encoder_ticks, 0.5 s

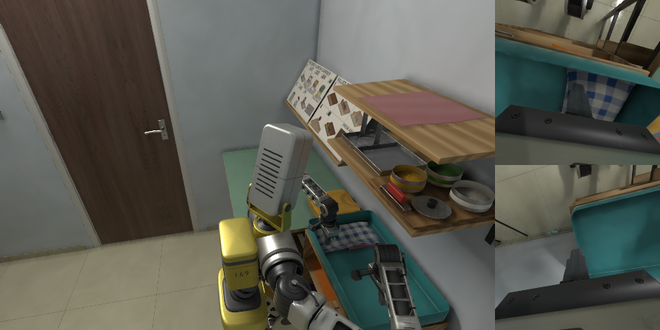R joints 84 55 -70 129 89 -104 72, 359 -201 969, 13 -4 -99, -1 100 -4, 0. L joints 78 53 -93 127 72 -83 75, 349 180 830, 7 0 -100, 0 100 0, 0. Torso joints 364. Base. Camera -109 -663 1826, 11 84 -53, 99 -16 -5
3004,2673,1249,3511,3058,867,2862,0,2931,2657,984,3490,2867,1109,2900,0,364,0,0,2048

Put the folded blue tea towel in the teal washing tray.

3004,2673,1250,3512,3058,866,2862,0,2992,2569,1034,3380,2975,1052,2862,0,364,0,0,2048
